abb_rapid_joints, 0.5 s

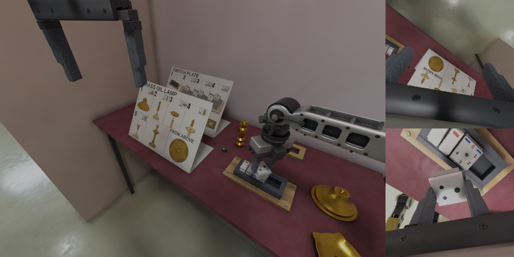R joints 82 28 -91 79 -96 84 26, 513 -130 131, 0 0 -100, 43 -90 0, 44. L joints 154 44 -119 103 135 -100 51, 346 208 460, 0 0 -100, 0 100 0, 110. Torso joints 454. Base. Head 12 36. Camera 125 18 542, 79 17 -59, 21 -98 0
T_ROB_R: MoveAbsJ [82.1,27.7,-90.8,79.1,-95.9,84.2,26.2], vmax, fine, tool0;
T_ROB_R: g_MoveTo 43.7;
T_ROB_L: MoveAbsJ [153.8,44.5,-119.4,103.3,135.3,-100.0,51.2], vmax, fine, tool0;
T_ROB_L: g_MoveTo 110.0;
Set_torso [454.1];
Set_base [0.0,0.0,0.0];
Set_head [12.2,36.3];

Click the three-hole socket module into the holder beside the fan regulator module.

T_ROB_R: MoveAbsJ [79.7,32.1,-92.3,72.2,-96.3,80.1,-22.3], vmax, fine, tool0;
T_ROB_R: g_MoveTo 33.7;
T_ROB_L: MoveAbsJ [153.8,44.5,-119.4,103.4,135.2,-100.0,51.2], vmax, fine, tool0;
Set_base [0.2,0.0,0.0];
